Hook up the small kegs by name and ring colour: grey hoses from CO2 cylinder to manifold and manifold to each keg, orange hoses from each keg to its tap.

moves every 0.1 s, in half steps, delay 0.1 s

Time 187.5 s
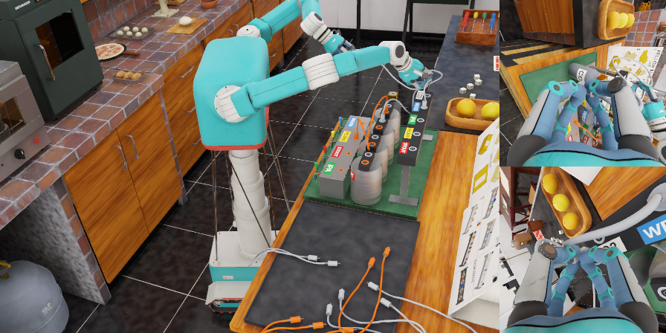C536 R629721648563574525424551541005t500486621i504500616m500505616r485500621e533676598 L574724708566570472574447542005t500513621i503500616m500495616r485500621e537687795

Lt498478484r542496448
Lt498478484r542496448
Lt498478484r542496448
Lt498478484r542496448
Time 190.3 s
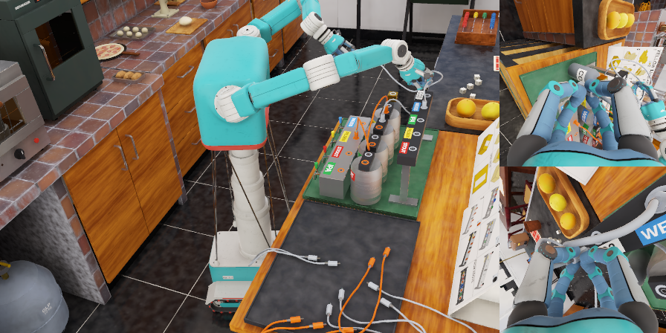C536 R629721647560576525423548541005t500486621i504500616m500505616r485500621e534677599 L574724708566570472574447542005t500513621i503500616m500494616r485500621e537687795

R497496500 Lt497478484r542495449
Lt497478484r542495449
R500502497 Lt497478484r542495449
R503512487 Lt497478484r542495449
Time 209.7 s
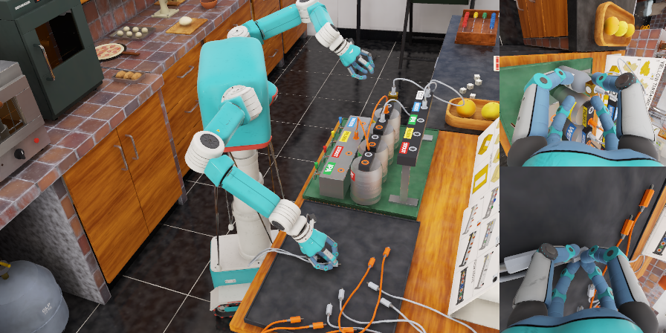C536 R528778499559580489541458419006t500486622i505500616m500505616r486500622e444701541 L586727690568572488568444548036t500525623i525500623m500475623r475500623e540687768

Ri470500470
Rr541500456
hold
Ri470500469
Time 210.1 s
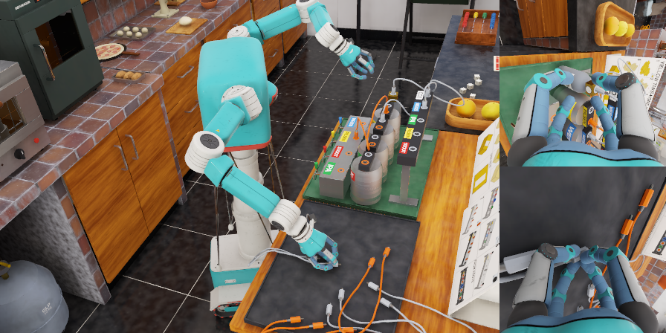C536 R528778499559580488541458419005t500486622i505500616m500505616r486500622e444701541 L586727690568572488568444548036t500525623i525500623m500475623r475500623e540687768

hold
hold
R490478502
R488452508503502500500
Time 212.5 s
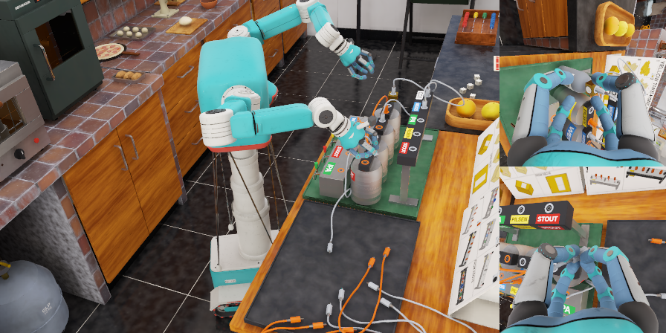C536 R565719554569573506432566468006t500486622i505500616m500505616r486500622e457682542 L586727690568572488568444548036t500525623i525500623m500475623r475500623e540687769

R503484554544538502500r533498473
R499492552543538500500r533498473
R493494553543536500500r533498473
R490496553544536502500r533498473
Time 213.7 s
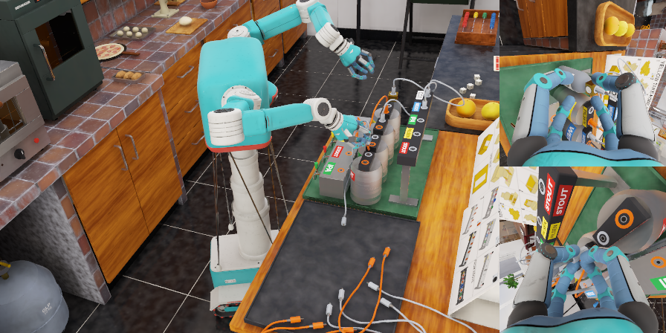C536 R565730580572568514438553557006t500486622i505500616m500505616r486500622e463682541 L586727690568572488568444548036t500525623i525500623m500475623r475500623e540687769

Rr533498473
Rr533498473
R500496500r533498473
Rr533498473
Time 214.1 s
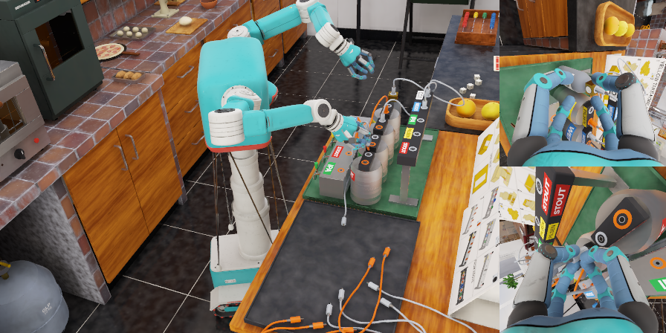C536 R565730580572568514438553557006t500486622i505500616m500505616r486500622e463682541 L586727690568572488568444548036t500525623i525500623m500475623r475500623e540687769

R500504494500502503500r533497473
R501516487501502508500r533497473
R502520486502500510500r533497473
R501516490r533497473
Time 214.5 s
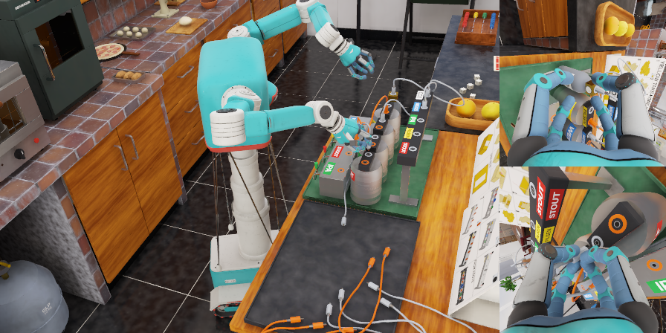C536 R565734578569571514436550558006t500486622i505500616m500505616r486500622e464682541 L586727690568572488568444548036t500525623i525500623m500475623r475500623e540687769

R498512496r533497473
R497510500r533497473
R497510500t500524483i478500483m500477481r534500472
R497514500
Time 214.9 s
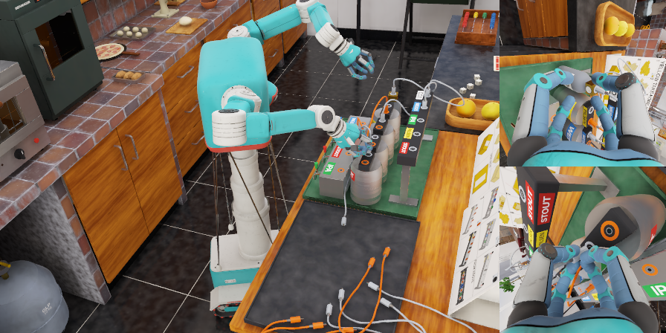C536 R565736577568571515436550558006t500486622i505500616m500505617r486500622e465682541 L586727690568572488568444548036t500525623i525500623m500475623r475500623e540687769

R497514500t500526481i477500481m500475479r536500469
Rt500529478i473500476m500472474r539500464
Rt500531473i471500470m500469468r541500457
Rt500532472i469500468m500468466r542500455
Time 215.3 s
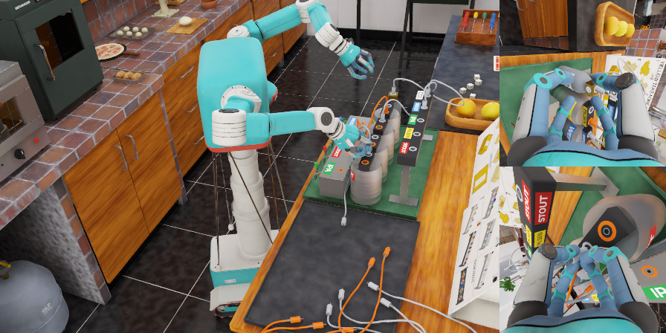C536 R565737577569571515436550558005t500486622i505500616m500505617r486500622e465682541 L586727690568572488568444548036t500525623i525500623m500475623r475500623e540687769

hold
R500510497
R501516499
R501520499
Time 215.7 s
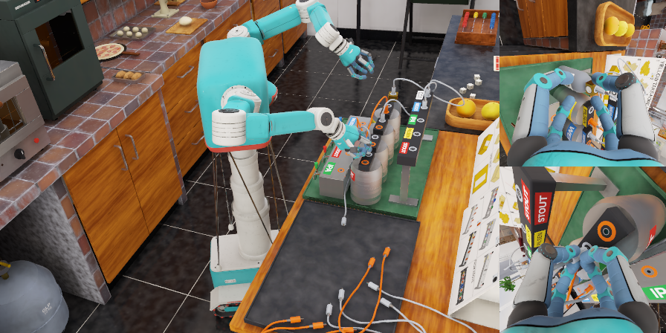C536 R565737577569571515436551558005t500486621i505500616m500505617r486500622e465682541 L586727690568572487568444548036t500525623i525500623m500475623r475500623e540687769

R500524497
R501530499
R503528497
R501530499
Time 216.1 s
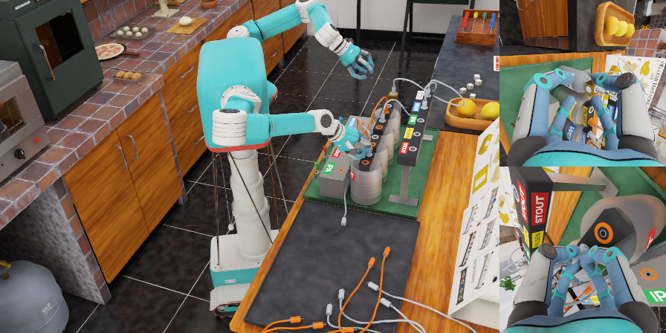C536 R565739577570570515437551558005t500486621i504500616m500505617r486500622e465682541 L586727690568572487567444548036t500525623i525500623m500475623r475500623e540687769

hold
R501522499
R501510499
R501500499
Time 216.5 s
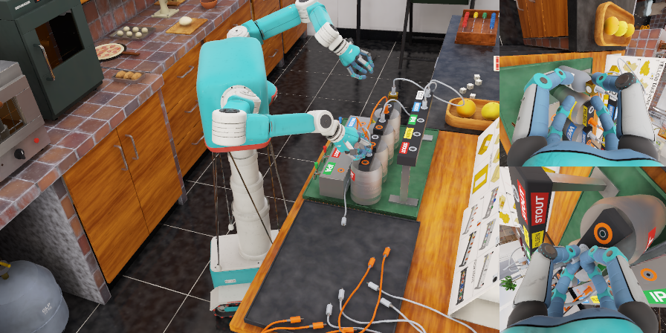C536 R565739577570570515437551558005t500486621i504500616m500505617r486500622e465682541 L586727690568572487568444548036t500525623i525500623m500475623r475500623e540687768

R500494500
R500492500
Rt500530475i471500471m500469469r540500459
Rt500526481i476500479m500474477r536500468
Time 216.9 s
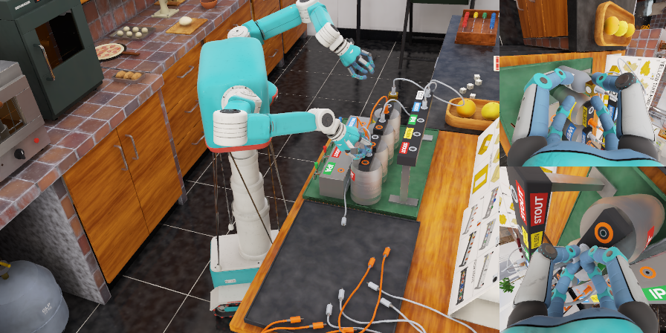C536 R565739577568572515435549558005t500486621i504500616m500505617r486500622e465682541 L586727690568572488568444548036t500525623i525500623m500475623r475500623e540687769

Rt500528478i473500475m500471473r538500464
Rt500531474i471500470m500469468r541500458
Rt500532472i469500467m500468465r542500455
hold
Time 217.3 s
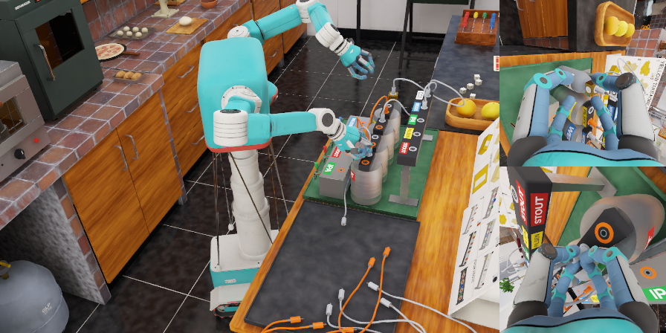C536 R565738577568572515435549558005t500486621i504500616m500505617r486500622e465682541 L587727690568572488568444548036t500525623i525500623m500475623r475500623e540687769

Rt500529476i472500472m500470470r539500461
Rt500516489i487500490m500486489r525500482
Rt500497499i511500504m500510503r500500498
Rt500490502i520500507m500520506r489500501
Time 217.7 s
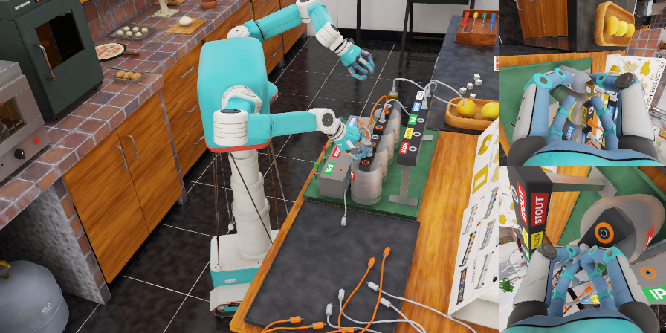C536 R565738577568572515435549558008t500485621i506500617m500506618r485500622e465682541 L587727690568572488568444548036t500525623i525500623m500475623r475500623e540687769

Rt500489502r488500501
R497494500t500490502r488500502
Rt500496501r495500501
Rt500500499i506500501r499500500
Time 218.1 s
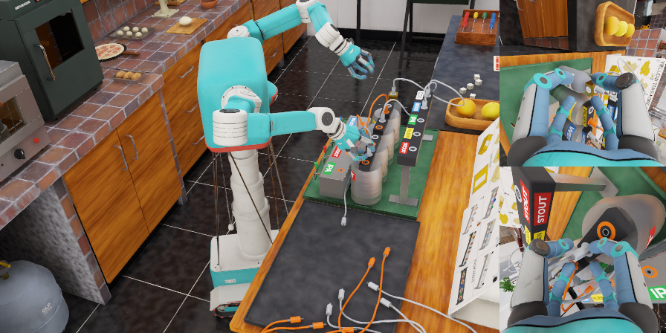C536 R565737577568571515436550558037t500474623i521500622m500524623r474500623e465682541 L586727690568572488568444548036t500525623i525500623m500475623r475500623e540687769

Rt500502500i506500501r501500500
R499498499i507500501
R499496499i507500502r501500500
R499496499i507500502
R491488498i507500502
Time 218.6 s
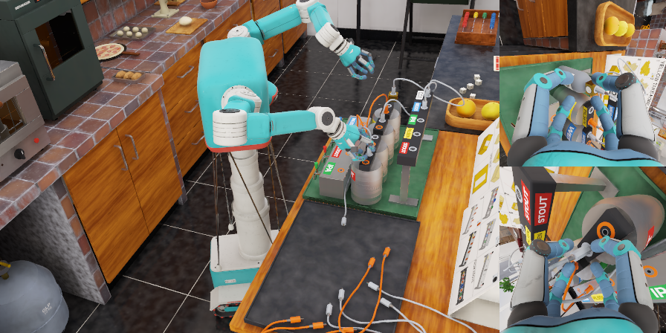C536 R565737577568572515435550558036t500475623i523500622m500524623r475500623e465682541 L586727690568572488568444548036t500525623i525500623m500475623r475500623e540687769

R477472496
R463450494i501500500
R453430490i497500499e434494514 L497496500
R444416488i496500499e426502517
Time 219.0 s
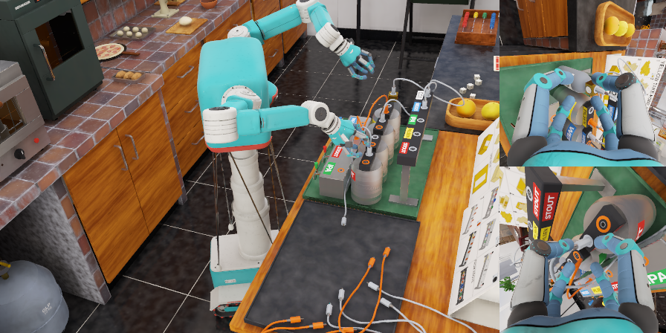C536 R558727576568571514436550558036t500475623i528500624m500524623r475500623e455680543 L586727690568572488568444548036t500525623i525500623m500475623r475500623e540687768

R440410487
R443428476497492503500
R451464459495480506500
R464510444494466510500
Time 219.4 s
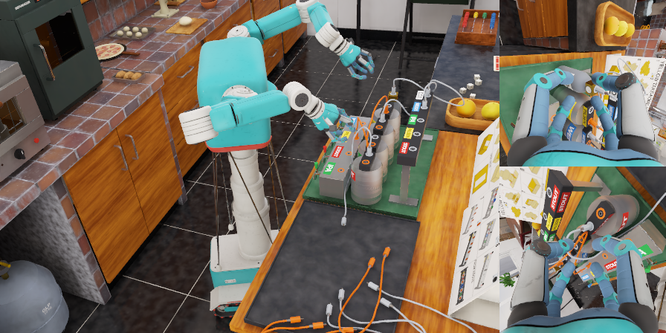C536 R546713570566573518431549553036t500475623i525500623m500524623r475500623e441682547 L586727690568572487568444548036t500525623i525500623m500475623r475500623e540687768

R479552433492454512500
R490578430492448509500e524526482
R496584429493446507500e537524477
R494584428495446506500e550516477
